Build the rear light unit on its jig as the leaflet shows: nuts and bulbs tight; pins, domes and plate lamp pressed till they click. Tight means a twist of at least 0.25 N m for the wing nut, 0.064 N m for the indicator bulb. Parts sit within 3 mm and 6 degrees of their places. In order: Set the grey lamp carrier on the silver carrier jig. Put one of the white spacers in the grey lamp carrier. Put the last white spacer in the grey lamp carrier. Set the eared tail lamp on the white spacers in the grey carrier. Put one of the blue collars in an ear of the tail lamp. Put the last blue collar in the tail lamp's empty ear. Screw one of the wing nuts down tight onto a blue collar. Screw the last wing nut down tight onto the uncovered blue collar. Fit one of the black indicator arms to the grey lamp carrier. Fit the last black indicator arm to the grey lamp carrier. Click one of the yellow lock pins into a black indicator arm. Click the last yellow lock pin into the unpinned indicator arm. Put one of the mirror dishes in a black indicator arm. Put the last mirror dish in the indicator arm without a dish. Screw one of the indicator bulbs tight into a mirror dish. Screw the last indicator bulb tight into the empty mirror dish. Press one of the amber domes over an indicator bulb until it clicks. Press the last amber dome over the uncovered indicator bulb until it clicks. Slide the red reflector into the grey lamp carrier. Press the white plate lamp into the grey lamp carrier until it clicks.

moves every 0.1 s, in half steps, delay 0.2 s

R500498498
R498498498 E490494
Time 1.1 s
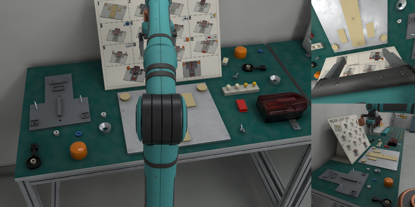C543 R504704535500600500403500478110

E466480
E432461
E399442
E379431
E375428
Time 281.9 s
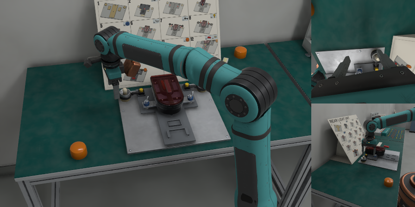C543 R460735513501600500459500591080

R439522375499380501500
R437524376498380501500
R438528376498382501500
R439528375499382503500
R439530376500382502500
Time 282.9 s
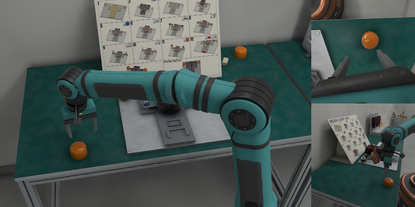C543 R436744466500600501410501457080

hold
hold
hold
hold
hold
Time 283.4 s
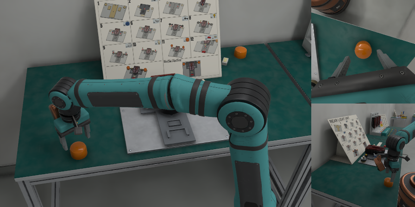C543 R432747459500600500423500437080

hold
R503516497
R503536497
R501558498
R501566498
R503558500
R503544500
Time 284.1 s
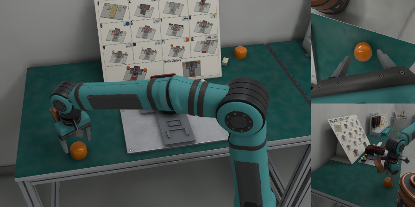C543 R432752459500600500423500437080

R503526500
hold
hold
R501498498500500500460
R501498498500500500460
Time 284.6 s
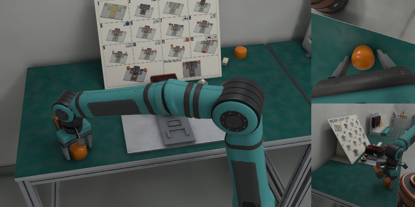C543 R432761459500600500423500437080

R501496498500500500460
R501498498500500500490
R501498498500500500490
R501498498500500500490
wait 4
R504472501500498500500
R508446509
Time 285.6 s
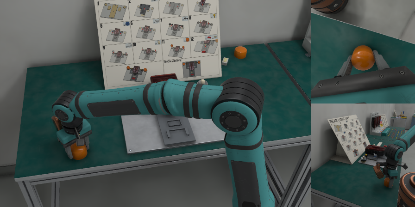C543 R432761459500600500423500437059

R522416533500496500500
R535402561500494500500
R551406589500490500500
R560422609500488500500
R568444623500488500500
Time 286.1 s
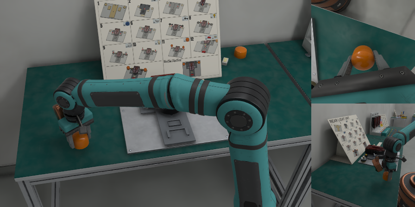C543 R435749465500600500424500435059

R571462630500486500500
R574474635501486499500
R574480636503486500500
R575486636503486500500
R576490638501486499500
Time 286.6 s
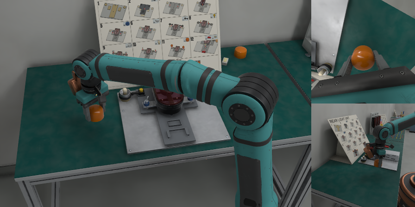C543 R448740489500600499430499428059

R575494638501486499500
R575500637502486499500
R570508629502486499500
R565514617503486500500
R552520592
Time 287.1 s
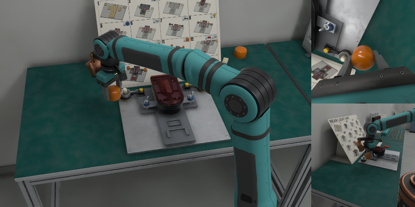C543 R462739516500600499438500422059

R537522565500492500500
R522514536500496500500
R512508516
hold
hold
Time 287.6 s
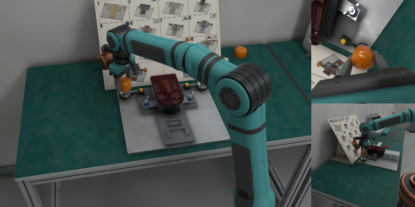C543 R470743531500600499442500418059

hold
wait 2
R502504499
R502510499
R502518499
R502522499
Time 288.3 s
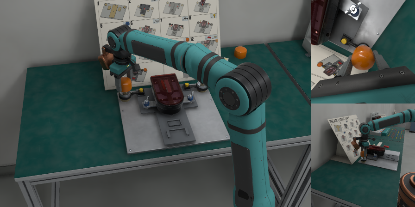C543 R470744532500600500442500418059

R502532499
R502540499
R502540499
R502536499
R503530498
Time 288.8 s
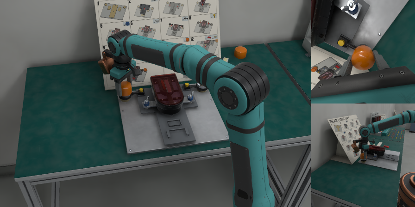C543 R470750532500600499442500418059

R503524498
R503522498
R503520498
R503510498
R503498498
R503494498
R503492498
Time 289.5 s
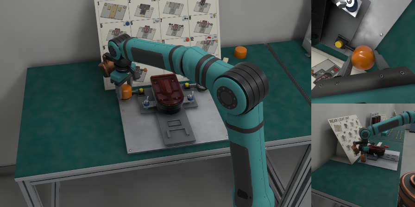C543 R470753532500600500443500418059

R503490498
hold
hold
R503492498
hold
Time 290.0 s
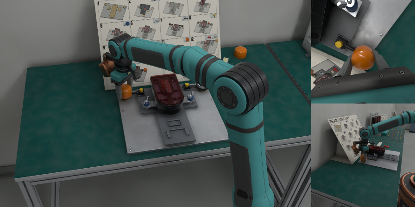C543 R470753532499600499443499418059

hold
R503496498
R503498498502500499516
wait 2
R502500499
hold
